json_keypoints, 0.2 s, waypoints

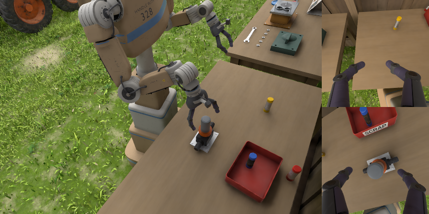R 430 -288 1001, 34 -2 -94, -56 -81 -19, 110, tips 0 -64 146, 0 62 146. L 417 193 1041, 61 -13 -78, -21 -98 0, 50, tips 0 33 146, 0 -33 146. Base. Camera 556 -841 1711, -35 58 -74, 91 40 -11
{"right": {"points": [388.7, -286.0, 1113.6, 466.1, -235.7, 1013.1, 393.7, -340.6, 988.7], "thumb": [0.0, -63.9, 146.0], "index": [0.0, 62.5, 146.4]}, "left": {"points": [343.5, 209.5, 1134.5, 409.3, 159.3, 1040.9, 424.1, 227.4, 1040.7], "thumb": [0.0, 33.4, 145.9], "index": [0.0, -32.9, 146.4]}, "base": [0.0, 0.0, 0.000]}

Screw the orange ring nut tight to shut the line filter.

{"right": {"points": [372.7, -285.6, 1126.4, 447.3, -226.0, 1028.8, 412.5, -350.4, 1013.0], "thumb": [0.0, -62.5, 145.9], "index": [0.0, 63.2, 146.6]}, "left": {"points": [344.0, 209.2, 1135.0, 409.1, 159.4, 1040.7, 424.3, 227.8, 1041.0], "thumb": [0.0, 34.1, 145.8], "index": [0.0, -33.0, 146.3]}, "base": [-0.4, 0.7, -0.001]}
